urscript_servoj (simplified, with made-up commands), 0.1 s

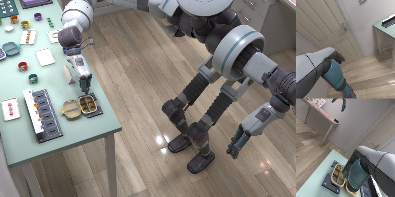R joints 113 70 -78 118 112 -47 -41, 655 -190 880, 14 21 -97, 22 95 24, 0, tips 30 54 100, 26 59 153, 8 54 93. L joints -10 71 92 132 94 -98 24, 420 511 1088, 0 0 -100, -100 0 0, 119, tips 21 14 152, 30 -130 154, 6 -130 154. Torso joints 287. Base. Camera 1146 822 2066, -44 -50 -74, -79 62 4
right: servoj([1.9668, 1.2226, -1.3560, 2.0543, 1.9515, -0.8143, -0.7106])
right: rq_move(255)
right: set_thumb([0.030, 0.054, 0.100])
right: set_index([0.026, 0.059, 0.153])
right: set_middle([0.008, 0.054, 0.093])
left: servoj([-0.1823, 1.2434, 1.6054, 2.3086, 1.6418, -1.7035, 0.4152])
left: rq_move(0)
left: set_thumb([0.021, 0.014, 0.152])
left: set_index([0.030, -0.130, 0.154])
left: set_middle([0.006, -0.130, 0.154])
set_torso([0.287])
set_base([0.000, 0.000, 0.0000])

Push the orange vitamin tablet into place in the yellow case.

right: servoj([1.9908, 1.2760, -1.4107, 2.1625, 1.7879, -0.6866, -0.6803])
right: set_thumb([0.029, 0.055, 0.100])
right: set_index([0.026, 0.061, 0.154])
left: servoj([-0.1823, 1.2442, 1.6054, 2.3089, 1.6411, -1.7035, 0.4156])
set_base([0.000, 0.000, -0.0001])
